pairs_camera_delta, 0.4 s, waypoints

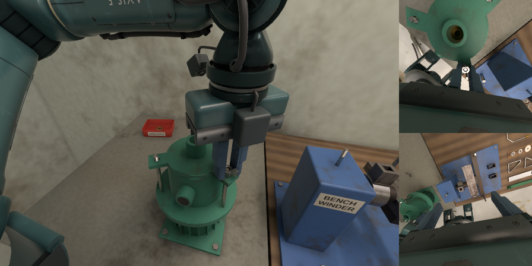R 329 -86 190, 0 82 57, 93 20 -30, 110. L 43 53 264, 0 82 57, 95 -18 25, 16. Base. Head 21 34. Camera 418, 0 -83 -57

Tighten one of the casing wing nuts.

R: position x=+0 y=+0 z=+0 | L: position x=+0 y=-1 z=+0 rotation rx=+0.4 ry=+34.4 rz=+23.8 grip=-15 | base forward=+0 left=+0 turn_left=+0.0
